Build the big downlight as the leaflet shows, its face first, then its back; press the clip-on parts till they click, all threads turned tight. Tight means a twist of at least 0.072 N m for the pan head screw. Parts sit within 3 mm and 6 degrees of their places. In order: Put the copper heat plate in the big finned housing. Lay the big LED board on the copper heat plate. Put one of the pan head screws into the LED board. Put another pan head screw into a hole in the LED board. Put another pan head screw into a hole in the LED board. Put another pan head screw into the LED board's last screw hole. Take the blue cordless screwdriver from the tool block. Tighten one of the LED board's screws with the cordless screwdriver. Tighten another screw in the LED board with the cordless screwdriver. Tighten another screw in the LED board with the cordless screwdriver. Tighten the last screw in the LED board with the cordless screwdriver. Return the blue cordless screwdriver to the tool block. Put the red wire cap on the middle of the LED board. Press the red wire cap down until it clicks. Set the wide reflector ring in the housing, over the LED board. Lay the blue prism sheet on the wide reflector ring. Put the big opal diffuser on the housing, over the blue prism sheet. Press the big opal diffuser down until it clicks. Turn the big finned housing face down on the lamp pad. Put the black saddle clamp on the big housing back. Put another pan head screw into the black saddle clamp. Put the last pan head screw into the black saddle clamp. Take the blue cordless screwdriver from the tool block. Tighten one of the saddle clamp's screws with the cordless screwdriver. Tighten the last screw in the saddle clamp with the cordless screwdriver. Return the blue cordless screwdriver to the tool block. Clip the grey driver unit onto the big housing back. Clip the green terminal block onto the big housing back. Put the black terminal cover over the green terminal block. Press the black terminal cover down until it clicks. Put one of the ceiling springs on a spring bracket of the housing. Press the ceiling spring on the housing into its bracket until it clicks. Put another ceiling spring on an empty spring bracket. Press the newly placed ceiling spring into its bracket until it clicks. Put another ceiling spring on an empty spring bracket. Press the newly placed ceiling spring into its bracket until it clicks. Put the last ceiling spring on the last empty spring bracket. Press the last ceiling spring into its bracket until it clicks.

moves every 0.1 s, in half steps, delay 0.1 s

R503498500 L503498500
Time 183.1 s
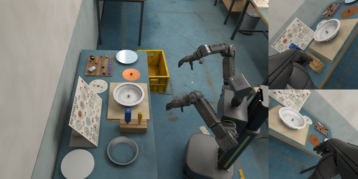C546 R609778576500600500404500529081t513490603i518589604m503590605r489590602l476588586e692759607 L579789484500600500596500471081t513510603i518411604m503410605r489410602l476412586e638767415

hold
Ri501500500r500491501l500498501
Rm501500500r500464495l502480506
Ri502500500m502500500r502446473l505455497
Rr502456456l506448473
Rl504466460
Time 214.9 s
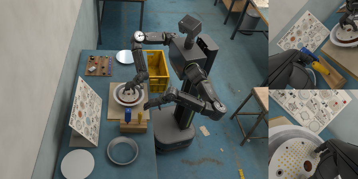C546 R503827550499600500400499498052t513497605i513584605m505538553r492535548l482535543e516746616 L542788484500600500599500485081t513510603i518411604m503410605r489410602l476412586e635762463

R501512501
R501512501
R501512504
R503512503
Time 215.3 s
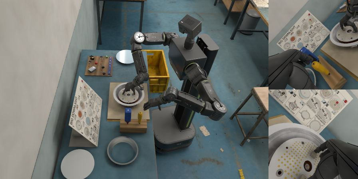C546 R503829550498600500400498498052t513497605i513584605m505538553r492535548l482535543e516747615 L542788484500600500599500485081t513510603i518411604m503410605r489410602l476412586e635762463

R501512501
R501512501
R500512503
R500512503
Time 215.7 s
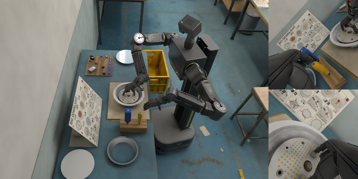C546 R503832550498600500400498498052t513497605i513584605m505538553r492535548l482535543e515749615 L542788484500600500599500485081t513510603i518411604m503410605r489410602l476412586e635762463

R503514503
R503514503
R503512503e501506493
Re503500492
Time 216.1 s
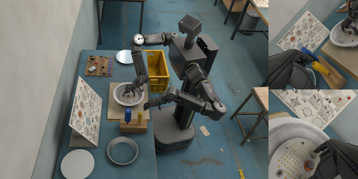C546 R503834550498600500400498498052t513496604i513584605m505538553r492535548l482535543e515751614 L542788484500600500599500485081t513510603i518411604m503410605r489410602l476412586e635762463

R501502501
hold
R500498503
hold
Rt502517501r500501499
hold
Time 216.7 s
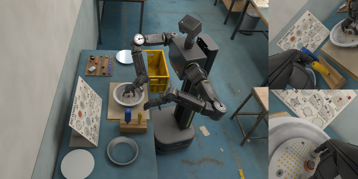C546 R503834550498600500400498498052t513496604i513584605m505538553r492536547l482535543e516750614 L542788484500600500599500485081t513510603i518411604m503410605r489410602l476412586e635762463

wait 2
R501500501t501509501i500492501
Rt499500500i499500500
Rt500499500i500501500
Rt500499500i500501500
Rt500498501i500501500
Rt500498500i500502499
Rt500498500i500502499
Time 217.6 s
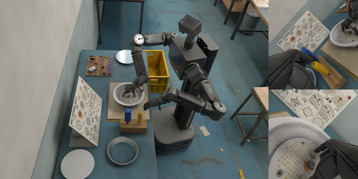C546 R503834550498600500400498498057t512492604i513586605m505538553r492536547l482535543e516750614 L542788484500600500599500485081t513510603i518411604m503410605r489410602l476412586e635762463

Ri500503499
hold
Ri501504499
Rt500499500i500501500m500499503r500500501l500499502
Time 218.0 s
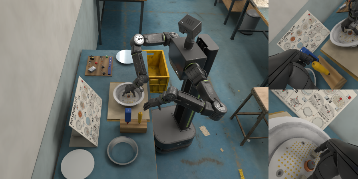C546 R503834550498600500400498498059t512491604i513589604m505538553r492536547l482535543e516750614 L542788484500600500599500485081t513510603i518411604m503410605r489410602l476412586e635762463

Ri500499500m500500505r500499505l500499504
Rm500500505r500499504
Rm500500505
R500496503m500500504r500498503l500500501
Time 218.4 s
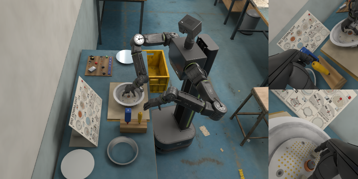C546 R503834550498600500400498498059t512491604i513588604m505537558r492535551l482534547e516750614 L542788484500600500599500485081t513510603i518411604m503410605r489410602l476412586e635762463

R500492503m500499504l500500501
R501484501r500499503l500500501
R503478503r500501503l501499503
R503480503
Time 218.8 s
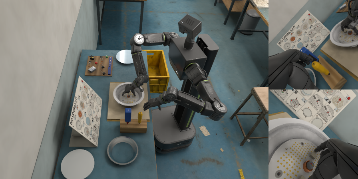C546 R503832550498600500400498498059t512491604i513588604m505536562r492533554l482533548e516749614 L542788484500600500599500485081t513510603i518411604m503410605r489410602l476412586e635762463

R501486504
hold
hold
R501498501
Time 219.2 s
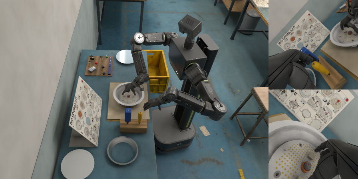C546 R503831550498600500400498498059t512491604i513588604m505536562r492534556l482533550e516748615 L542788484500600500599500485081t513510603i518411604m503410605r489410602l476412586e635762463

hold
hold
hold
Ri500501500
Rt500499500
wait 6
R496486516501496501500t500506501i500496501
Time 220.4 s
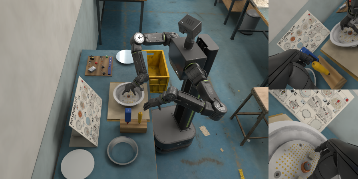C546 R503831550498600500400498498060t512490603i513589604m505536562r492534556l482533550e516748615 L542788484500600500599500485081t513510603i518411604m503410605r489410602l476412586e635762463

R490472533503492500500t501510499i500491499
R480456559504486501500t500513494i500489495
R472448579504480501500i500487488
R462448598504478501500i500489488e495448610
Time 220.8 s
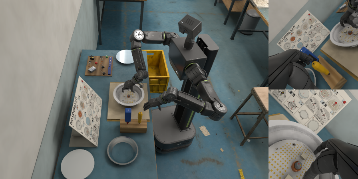C546 R500825558498600502400498491036t516507603i513575599m505536562r492534556l482533550e514743624 L542788484500600500599500485081t513510603i518411604m503410605r489410602l476412586e635762463

R456452606504476501500i500490492e502450620
R451460612506476503500t495486499i501490497e507460629
R448466615506474503500t498482499i501490500e512486639
R446476616506474503500t499487499i501493500e516516651
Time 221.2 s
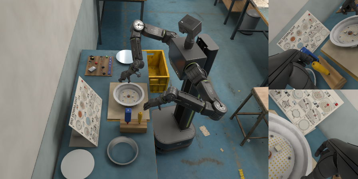C546 R492818576496600504403497476036t513500604i514562592m505536562r492534556l482533550e515736646 L542788484500600500599500485081t513510603i518411604m503410605r489410602l476412586e635762463

R442482617506474503500t499504499i500498499r500500499l500500499e523538653
R442492617506476503500t500505497i500498500l500501500e531552647
R439498617504476504500t500507493i500496500e541546631
R438504616504476504500t500510487e547550617
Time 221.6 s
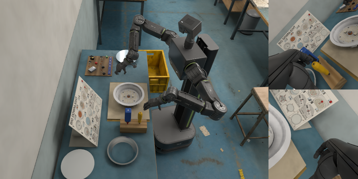C546 R482816596493600506408496462032t513502602i514558592m505536562r492534555l482533550e520743671 L542788484500600500599500485081t513510603i518411604m503410605r489410602l476412586e635762463

R437510615504474504500t500511489e551546605
R435518613504474504500t500510492r500500501l500499500e550548589
R437528612504474504500t501508497i500499500
R435536608504474507500t502511499e538542555
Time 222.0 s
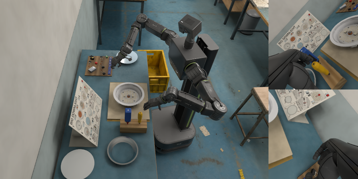C546 R471819614491599507415496448018t513515591i514555592m505536562r492534556l482533550e528751687 L542788484500600500599500485081t513510603i518411604m503410605r489410602l476412586e635762463

R437548601504474507500t501504500i501497499e527536535
R441568585504474507500t500503499i501494498m500500498r500500498l500501498e510536516
R446584565503476506500t500502500i500501500m500501500r499500500l500501500e494540497
R463592528503478506500t500504500i499502501e482544482 Le499494499
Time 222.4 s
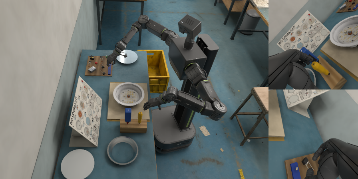C546 R460829629487599507424494436010t514521590i515551591m505536561r492534555l482533549e531757691 L542788484500600500599500485081t513510603i518411604m503410605r489410602l476412586e635762463

R482590496503480506500r500500501l500500501
R499572476503482506500t500502499i500497499r500500499
R506550472501488504500t500501500i500501500r501500500
R507528479i500501500
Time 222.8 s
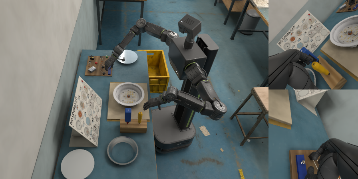C546 R458842628483598507431494428008t514524590i515553591m505537562r492534555l482533550e527763687 L542788484500600500599500485081t513510603i518411604m503410605r489410602l476412586e635762463

R506512489
R504504496500498500500
R503500500r499500500
hold
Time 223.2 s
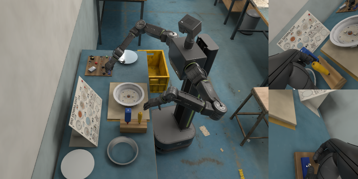C546 R458844626483598507432493427009t514524590i515554592m505537562r492534556l482533550e527764686 L542788484500600500599500485081t513510603i518411604m503410605r489410602l476412586e635762463

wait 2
R501500501
R501504501
R501508504
R501512504
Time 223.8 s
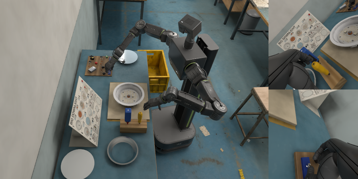C546 R458844626483598507432494427009t514524590i515554592m505537562r491534556l482533550e527764686 L542788484500600500599500485081t513510603i518411604m503410605r489410602l476412586e635762463

R501510504
R501508501
hold
R503504500
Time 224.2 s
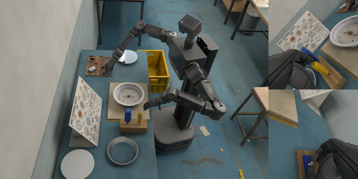C546 R458846627483598507432493427009t514524590i515554592m505537562r491534556l482533550e527765685 L542788484500600500599500485081t513510603i518411604m503410605r489410602l476412586e635762463

hold
R503504500
hold
R501504501
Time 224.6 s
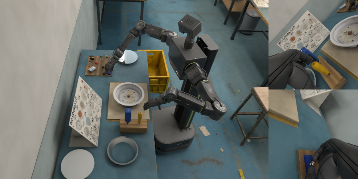C546 R458847627483598507432494427009t514524590i515554592m505537562r491534556l482533550e526766685 L542788484500600500599500485081t513510603i518411604m503410605r489410602l476412586e635762463

hold
R501502501
R501504501
hold
R500506500t501500501
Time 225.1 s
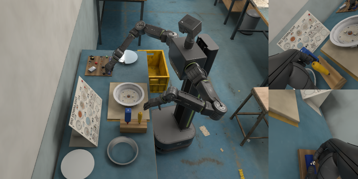C546 R458848627483598507432493427009t514524590i515555591m505537562r491534556l482533550e526766685 L542788484500600500599500485081t513510603i518411604m503410605r489410602l476412586e635762463

R500500500
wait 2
R501500501
hold
Rt501500501
hold
R500500500
Rt500504500i500495500
hold
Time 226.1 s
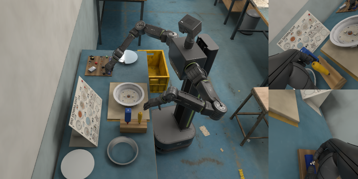C546 R458847627483598507432494427009t515525590i515555592m505537562r491534556l482533550e526766685 L542788484500600500599500485081t513510603i518411604m503410605r489410602l476412586e635762463

Ri501495500
Ri501495500
Rt500501500i500495500
Rt500501500i500495500
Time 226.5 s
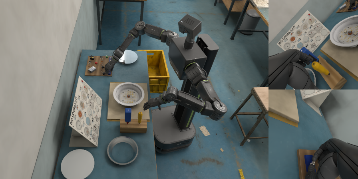C546 R458847627483598507432494427002t514528590i516548592m505537562r491534556l482533550e526766685 L542788484500600500599500485081t513510603i518411604m503410605r489410602l476412586e635762463

Rt500499499i500499499
Rt500500499m500499499r500500498l501500499
R501500501t500502499i500498499m500500498l501500498
R501496501r500500498
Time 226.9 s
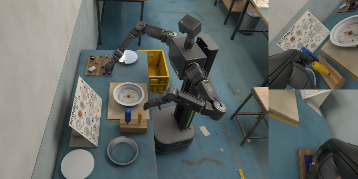C546 R458847627483598507432494427002t514528590i516547591m505537562r491534555l482533550e526766685 L542788484500600500599500485081t513510603i518411604m503410605r489410602l476412586e635762463

R501492501m500500498
R501488501r500501499l500500499
R501484501
R501484501
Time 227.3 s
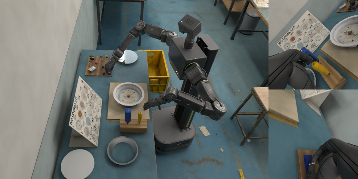C546 R458846627483598507432493427001t514528590i515547592m505537559r491534553l482533548e527765685 L542788484500600500599500485081t513510603i518411604m503410605r489410602l476412586e635762463

R501486501
R503490500
hold
hold
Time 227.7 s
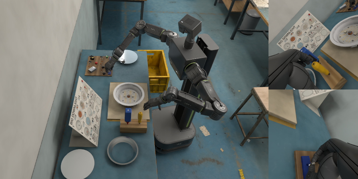C546 R458844627483598507432494427001t514528590i515547592m505537559r492534553l482533548e527764686 L542788484500600500599500485081t513510603i518411604m503410605r489410602l476412586e635762463

hold
R510492484
R520486463500498500500
R535472436500494500500
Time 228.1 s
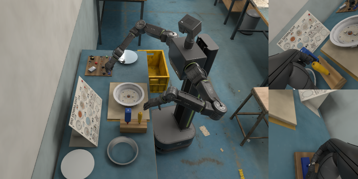C546 R459843625483598507432494427001t514528590i515547592m505537559r491534553l482533548e527764686 L542788484500600500599500485081t513510603i518411604m503410605r489410602l476412586e635762463

R545458415501490501500
R552446399501490501500
R556440392501490501500e477484469
R558438388500488500500e472482458
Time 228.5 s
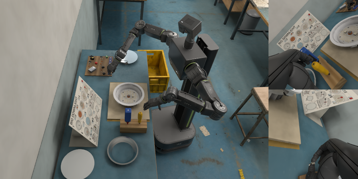C546 R467836609482598507436494423001t514528590i516547592m505537559r491534553l482533548e525763683 L542788484500600500599500485081t513510603i518411604m503410605r489410602l476412586e635762463

R558438388500488500500e469478452
R559442387500488500500e467478445
R562444387500488500500e466478435
R562452384500488500500e465480425
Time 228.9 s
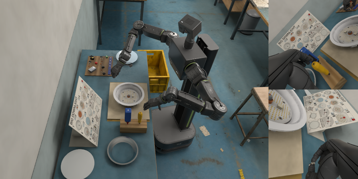C546 R477826589481598506442494419001t514528590i516547592m505537559r491534553l482533548e519760674 L542788484500600500599500485081t513510603i518411604m503410605r489410602l476412586e635762463

R563462383500488500500
R563486383500488500500
R559512387500488500500
R548546409499490501500
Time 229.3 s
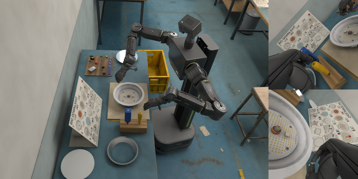C546 R487822569481598506447495415001t514528590i516547592m505537559r491534553l482533548e513759659 L542788484500600500599500485081t513510603i518411604m503410605r489410602l476412586e635762463

R534570438499490501500e487546434
R521572467
R510558487499494501500
R504536499
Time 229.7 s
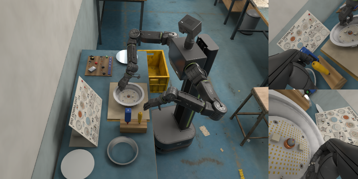C546 R491833561480598505451494413001t514528590i516547592m505537559r491534553l482533548e512766651 L542788484500600500599500485081t513510603i518411604m503410605r489410602l476412586e635762463

hold
R501504501500500500500
R501500501
hold
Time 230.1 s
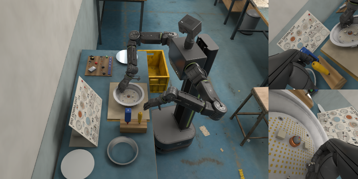C546 R491835561480598505452494413001t514528590i516547592m505537559r491534553l482533548e512768650 L542788484500600500599500485081t513510603i518411604m503410605r489410602l476412586e635762463

hold
R501500504
R501502504
hold
hold
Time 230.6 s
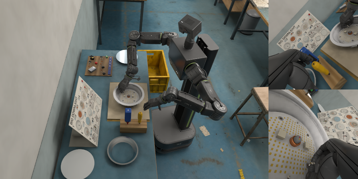C546 R491836561480598505452494413001t514528590i516547592m505537559r491534553l482533548e512768650 L542788484500600500599500485081t513510603i518411604m503410605r489410602l476412586e635762463

R501502501
hold
R501502501
R501502501
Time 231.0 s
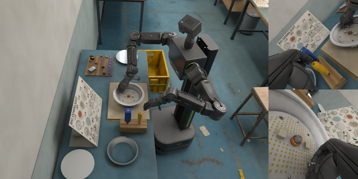C546 R491836561480598505452494413001t514528590i516547592m505537559r491534553l482533548e512768650 L542788484500600500599500485081t513510603i518411604m503410605r489410602l476412586e635762463

R503504503
hold
hold
R500500503
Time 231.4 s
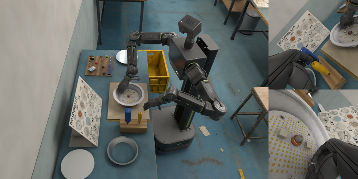C546 R491837561480598505452494413001t514528590i516547592m505537559r491534553l482533548e512769650 L542788484500600500599500485081t513510603i518411604m503410605r489410602l476412586e635762463

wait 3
R503500503
R503502503
hold
hold
